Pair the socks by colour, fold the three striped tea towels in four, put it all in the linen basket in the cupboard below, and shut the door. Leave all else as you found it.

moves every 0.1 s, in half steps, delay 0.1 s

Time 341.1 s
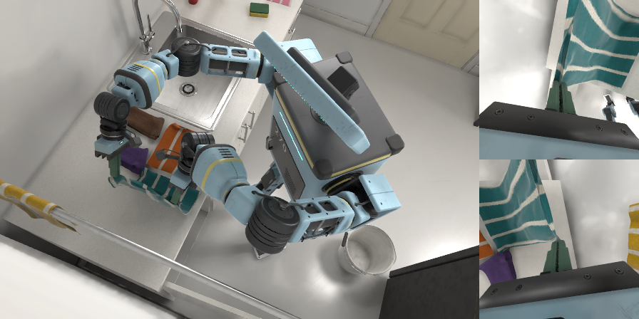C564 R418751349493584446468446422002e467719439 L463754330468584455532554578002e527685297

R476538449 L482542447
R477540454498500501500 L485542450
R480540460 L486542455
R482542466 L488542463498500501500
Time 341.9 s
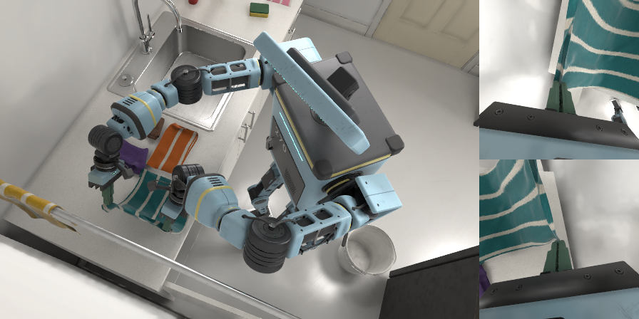C564 R413768335492583445468446422002e469727422 L458772317468583455532554578002e524694290

R509538536e490514545 L515542531
R514534548504500499500 L522534539505498496500
R518522553504500499500 L523528543
R519526554 L524530545505500496500
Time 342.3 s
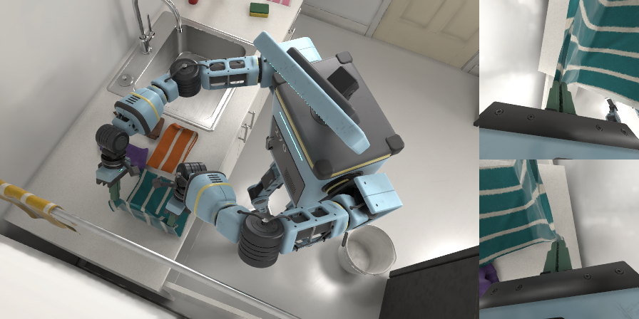C564 R417775344493585447468448421002e467730434 L461779325469585457532552579002e521697294

R518530553504500499500 L523532543
R515534550 L520534540
R514536545 L519536539
R513538544502502499500 L519536536503498497500
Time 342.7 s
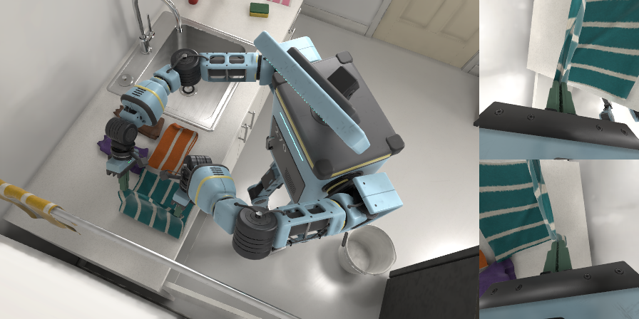C564 R421782354493586449468450420002e467733446 L465785334469586459533550580002e518701299

R511532535 L517532527
R506522523 L512524518
R500512513 L509516508
hold
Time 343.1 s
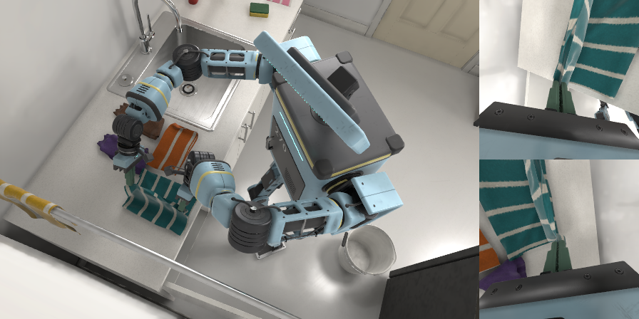C564 R423786359494586449467450420002e468735452 L466789339470586460533549581002e516703302

hold
hold
R497502503501500502500
hold
hold
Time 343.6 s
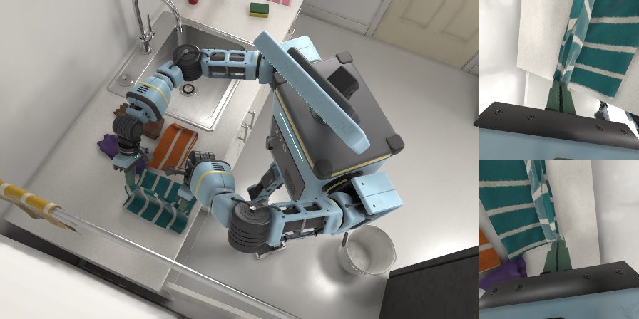C564 R423787359494586450467451420002e468735451 L467789339470586460533549581002e516704302

hold
R496490495 L502496493
R493480488 L501484489499500498500
R489468480498502501500e496480480 L499474483e510478490
R488464476e497478477 L497468477497500500500
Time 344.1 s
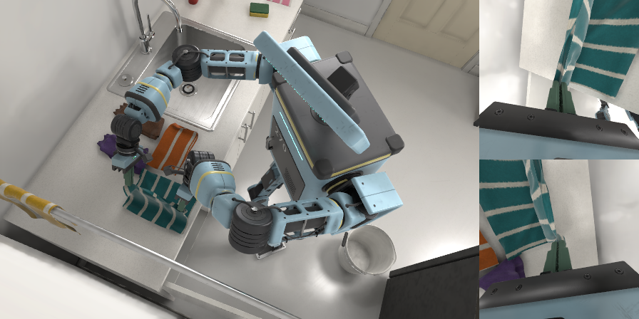C564 R422783357494586449467450420002e467733449 L466786337469586460533549580002e517701301

R488458473498500501500e497478474 L495464475
R488460473498500501500e497480471 L495464475
R487458475497500503500e500480472 L494462474497498500500
R488458473e501482470 L492460475
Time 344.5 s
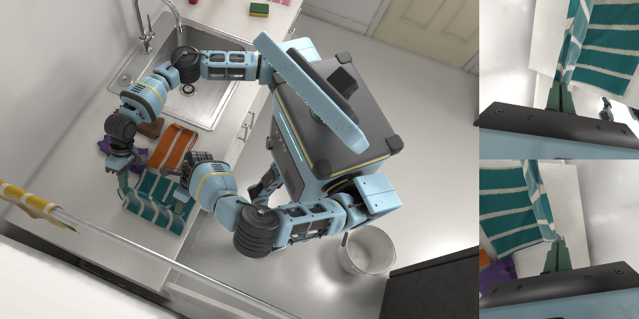C564 R419774351493585448467449421002e467729443 L464777332469585458533551580002e520696298

R488456473 L494460477
R490460475498502501500 L495464475499500498500
R488458473 L493460472497500500500
R488456476497500503500 L493460472
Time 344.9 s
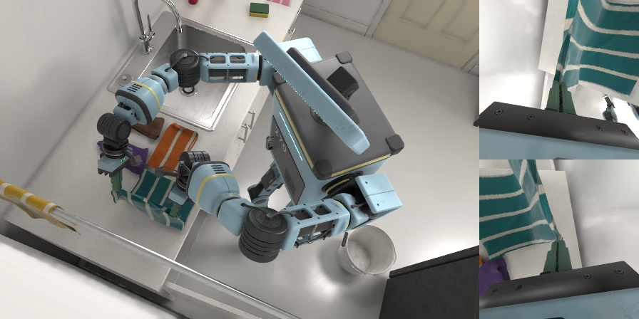C564 R417764345492584447467448421002e467725435 L462768327469585457532552579002e524692294

R488456476 L494460474497498500500
R488456476498500501500 L494458474496498501500
R488458473497500503500 L491460471e516478492
R487460475497502503500 L490462469497500500500
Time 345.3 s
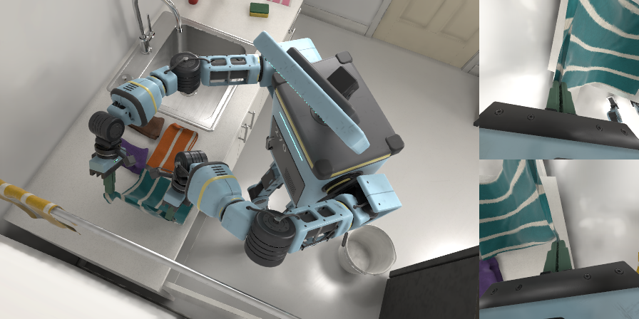C564 R415755339492583445468446422002e468720428 L460758321468583455532554578002e527688292

R486462473497502503500 L490464469497500500500
R486464470 L490464469
R488472473498500501500 L493474472497500500500
R492480481 L495484478
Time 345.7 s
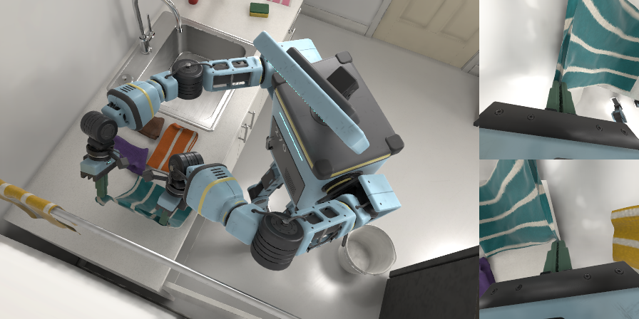C564 R412747333491582444469444423002e472716417 L457751315468583454532555577002e530685290

L497492487498498501500
R497498500498502501500
hold
hold
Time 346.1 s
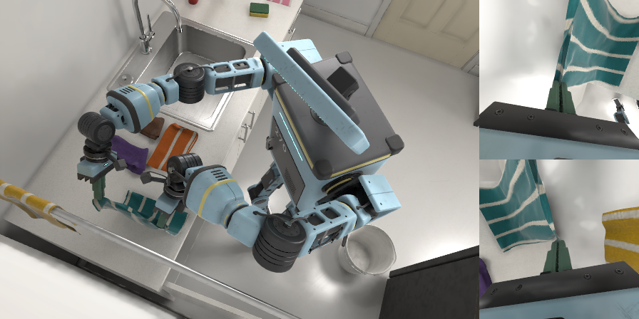C564 R412746332491582443468443424002e472716415 L457749314467582453531556577002e530685289

L503504497
hold
hold
hold
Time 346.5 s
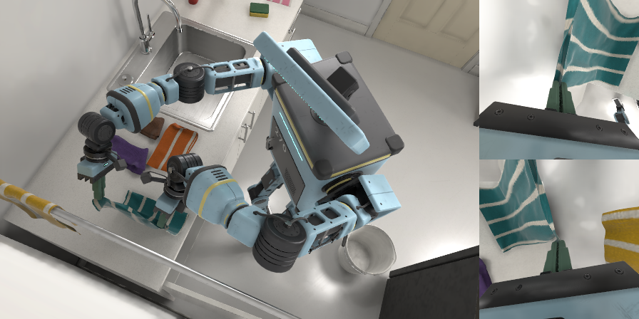C564 R412746332491582443468443424002e472716415 L457749314467582453531556577002e530685289

hold
hold
hold
hold
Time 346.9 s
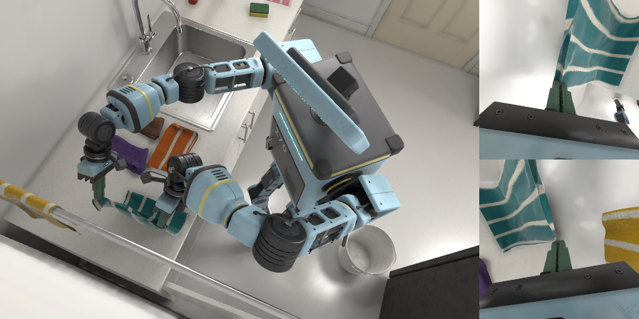C564 R412746332491582443468443424002e472716415 L457749314467582453531556577002e530685289

hold
hold
hold
hold
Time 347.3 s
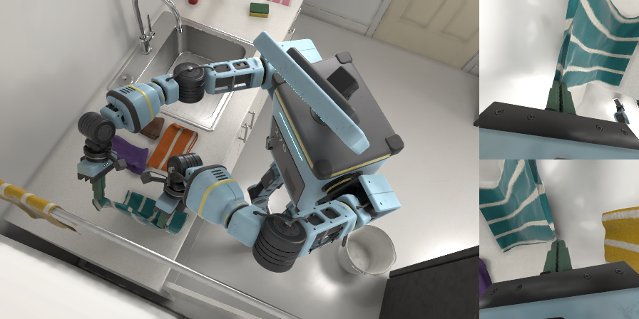C564 R412746332491582443468443424002e472716415 L457749314467582453531556577002e530685289

R500488503 L503492500499500498500
R499474506498500501500 L505478503497500500500
R502458509497500503500 L505462506
R505450512497500503500 L506452508497500500500
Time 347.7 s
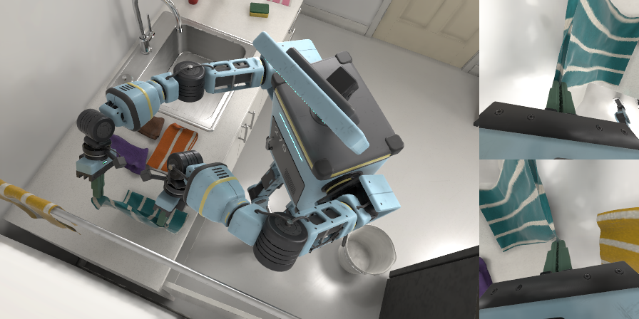C564 R412741333490581442469442424002e472713416 L457744315467581452531557576002e531683290

R503446513497500503500 L506446508496500501500e513472515
R503444510496500501500 L506448508496498501500e512472518
R503444510 L506448508496498501500
R503446510498500501500 L505448509
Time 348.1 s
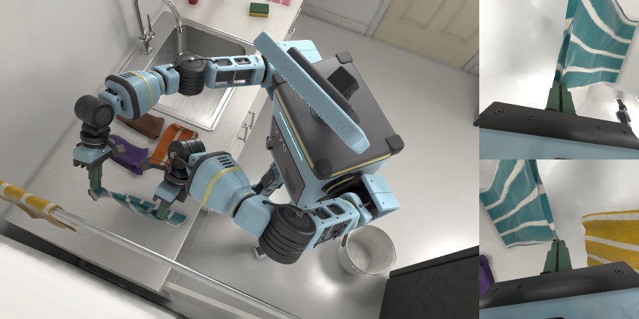C564 R413728335490579440470440426002e473708418 L458732317466580450530560574002e534677293

R503446510497500503500e505468509 L506448508496500501500
R503448510e508470509 L506450508
R503458510497502503500e505478503 L504460507
R501470507e504486502 L503470503497498500500
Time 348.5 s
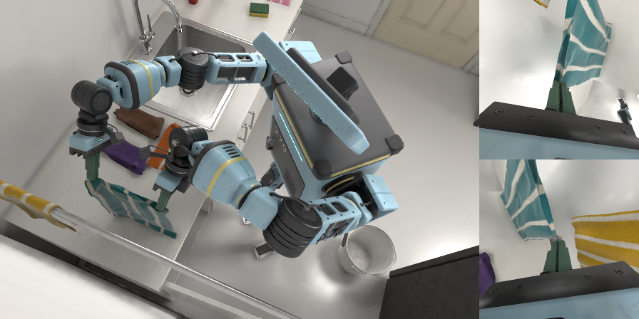C564 R414718337489578438470438427002e474702418 L459721319465579449530561573002e536673296

R500484503e503492500 L503486500
R498500501e499500498
R497500500500500500500e498500501 L499502498500500500500
R498500501e498498501
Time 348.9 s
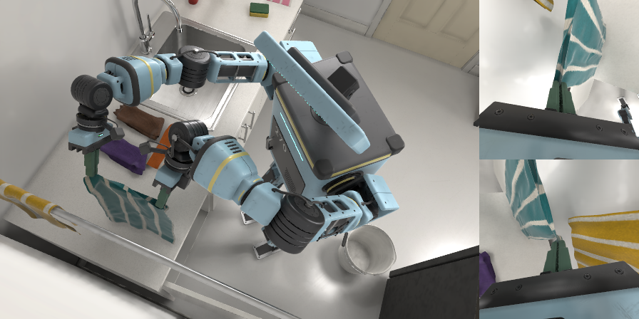C564 R414716337488578438470438428002e475701418 L459719319465578448530562573002e536672297

L502504499
hold
hold
hold
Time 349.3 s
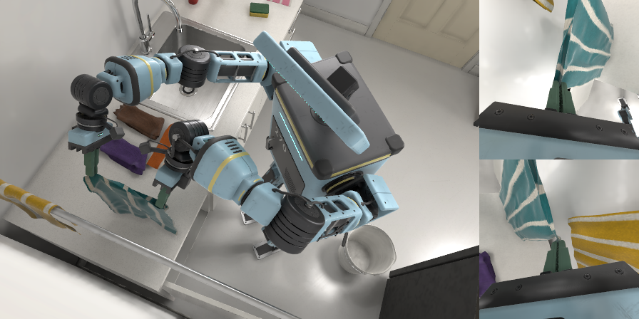C564 R414716337488578438470438428002e475701419 L459719319465578448530562573002e536673297

hold
hold
hold
hold
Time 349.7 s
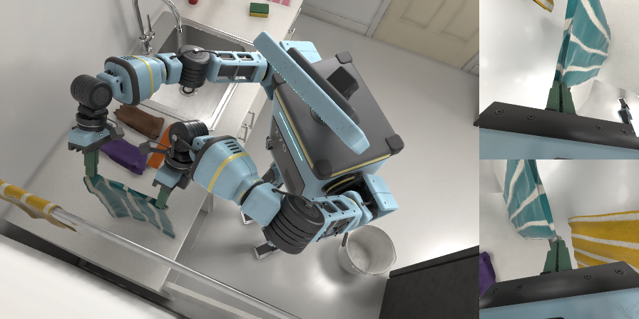C564 R414716337489578438470438428002e475701419 L459719319465578448530562573002e536673297

hold
hold
hold
hold
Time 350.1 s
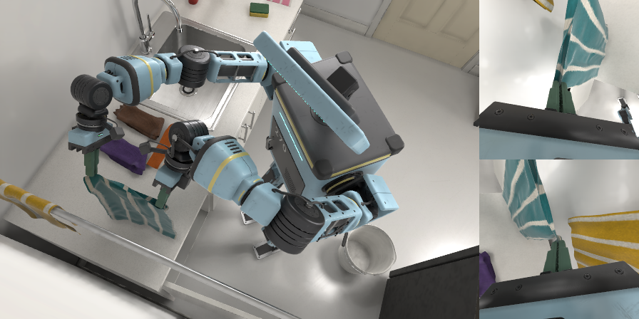C564 R414716337489578438470438428002e475701419 L459719319465578448530562573002e536673297

hold
hold
hold
hold
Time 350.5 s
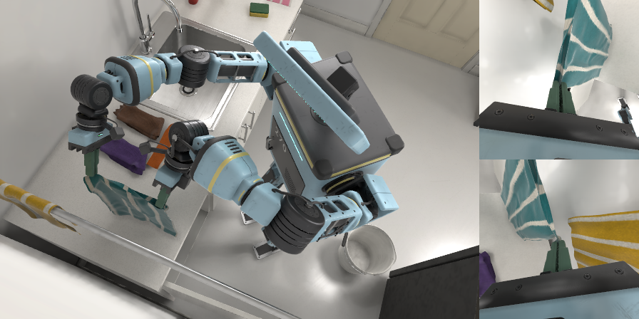C564 R414716337489578438470438428002e475701419 L459719319465578448530562573002e536673297

hold
hold
hold
hold
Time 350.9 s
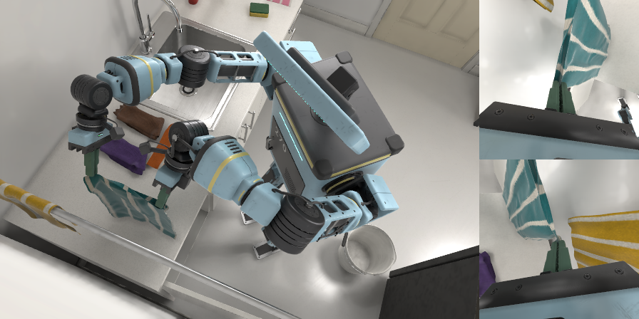C564 R414716337489578438470438428002e475701419 L459719319465578448530562573002e536673297

hold
hold
hold
hold
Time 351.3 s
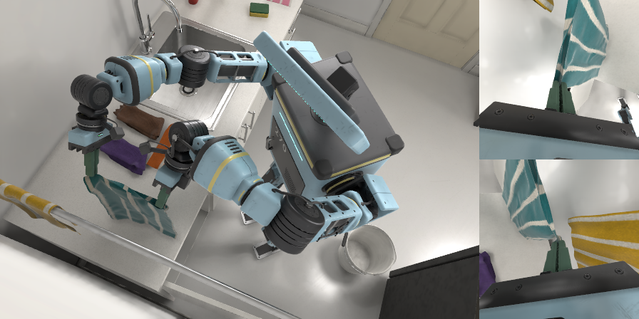C564 R414716337489578438470438428002e475701419 L459719319465578448530562573002e536673297

hold
hold
hold
hold
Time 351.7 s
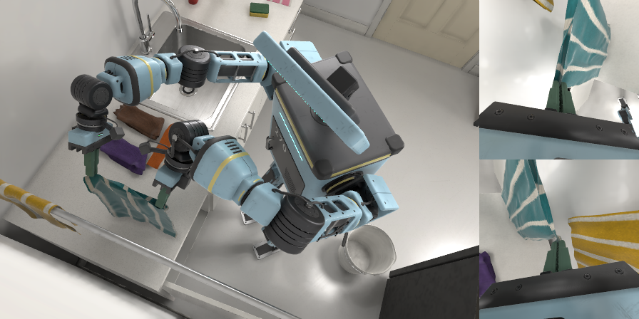C564 R414716337489578438470438428002e475701419 L459719319465578448530562573002e536673297

hold
hold
hold
R501514504 L503516503
R503528510502500499500 L506530508502500499500
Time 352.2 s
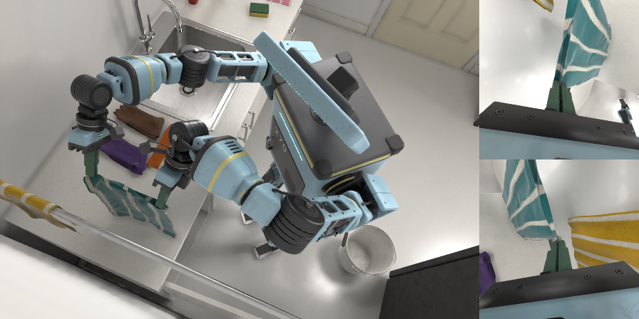C564 R414716337488578438470438428002e474701420 L459720319465578448529562573002e536673296

R502542519503500497500 L508544516503500497500
R505548525 L511548522504500499500
R510550531504500499500 L512548527e489508509
R511546535 L513548531503500497500e489506515
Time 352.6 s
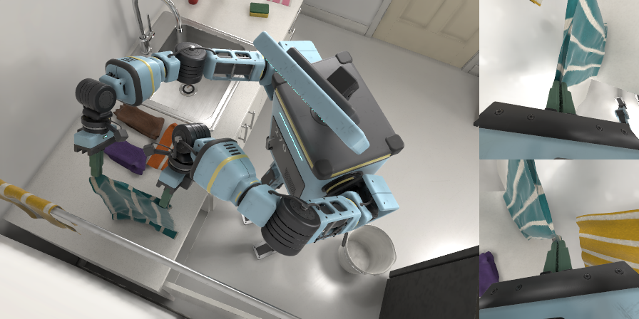C564 R416725341490579439470439426002e470707430 L461729323465579450530560574002e534675297

R513544538504502499500 L516546536
R513550541 L518546537503498497500
R514546543503500497500 L517544540503498497500
R516544544504500499500e496518558 L519544542505500496500
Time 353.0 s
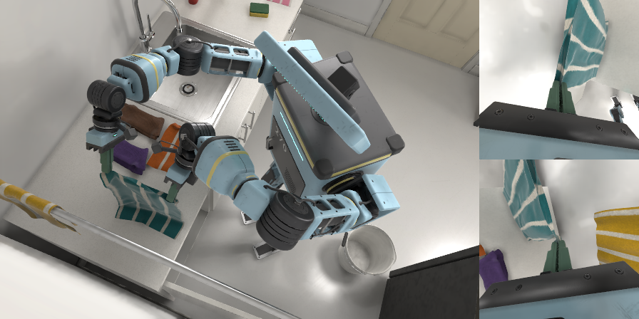C564 R419734349490580442469442425002e468713442 L464738331466581451530558575002e531677300

R516542544504500499500e499514555 L519544542
R516542544 L519542542504500499500
R516542544503500497500 L519542542504498499500
R514544545 L519544542503498497500
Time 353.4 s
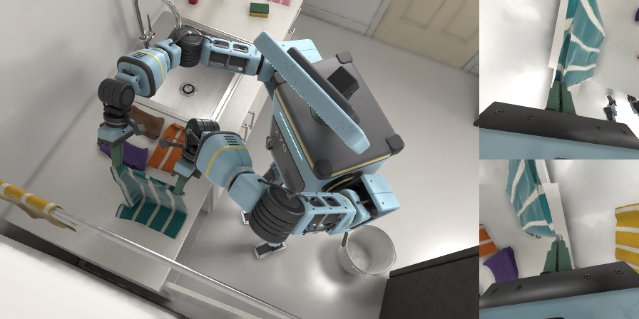C564 R423743358491582443469444424002e468717453 L468747340467582454531556577002e527680305

R514542545504500499500 L519544542503500497500
R517542548504502499500 L521542545503500497500
R519542552504502499500 L522542549505500496500e485512533
R519542554504500499500 L524542551
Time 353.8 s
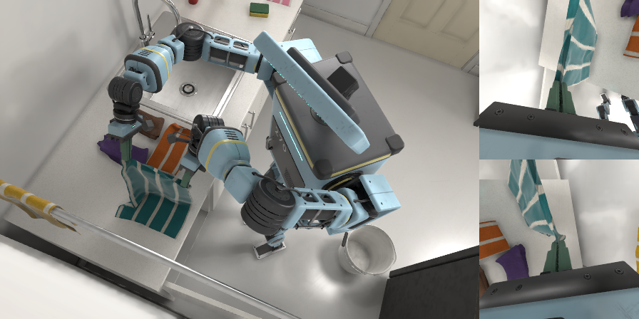C564 R427752368492583445468446422002e470721464 L472755350468584455532554578002e523683311

R518542553504500499500 L524542551504498499500
R517542548504500499500 L521542547504498499500
R514544543504500499500e515510540 L519544539505500496500
R511544535504500499500 L515546531505500496500
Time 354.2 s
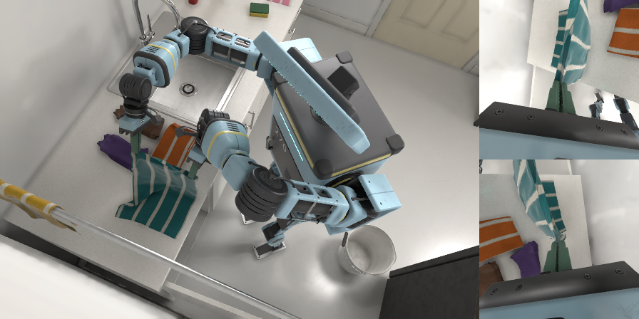C564 R431760378493585448468448421002e473724474 L476764360469585458532551580002e520687318

R505548522504502499500 L511548520505500496500
R501552507506502498500 L507552505505500496500
R492548491 L498548488
R487540475504500499500 L494542474505500496500
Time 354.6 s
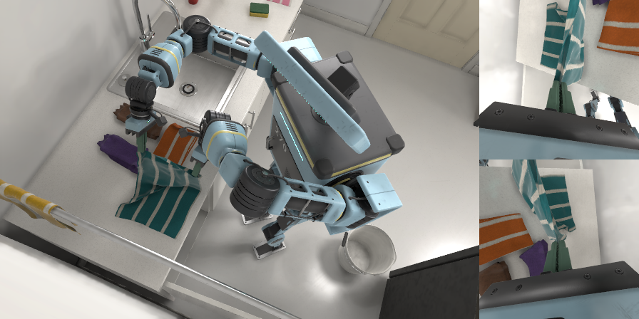C564 R432770381494587451467452419002e473728474 L477774363470587460533548581002e517693319

R482534463504500499500 L489534462506500498500e497512468
R479526453504500499500 L485528453
R478524448504502499500 L483524452503498497500
R478526451504502499500 L485526453505498496500
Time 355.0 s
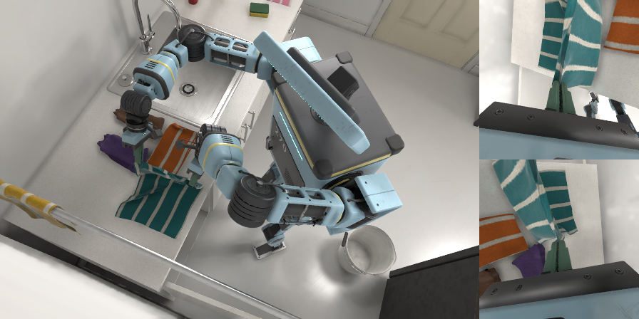C564 R429777372495588453466454418002e469730463 L474780355470588463534546582002e517696312

R479530455 L486530455505500496500
R480532457503500500500e491506445 L487532459503500497500
R481536458504502499500 L488536461503500497500
R481536461 L489536462503500497500
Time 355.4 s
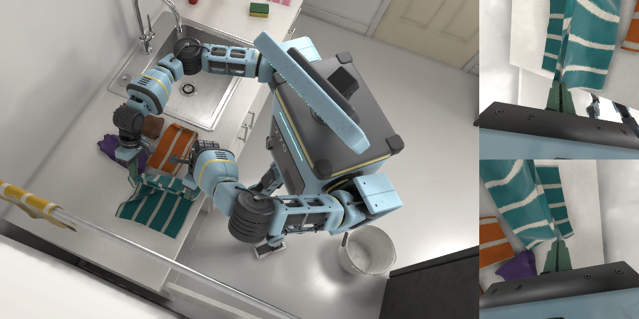C564 R424783362497589455466457417002e467732450 L470786346472590465534543584002e517700305

R486532470503500500500 L491530471
R489522480 L493524479
R494512492 L500514490502500499500
R497506500501502502500
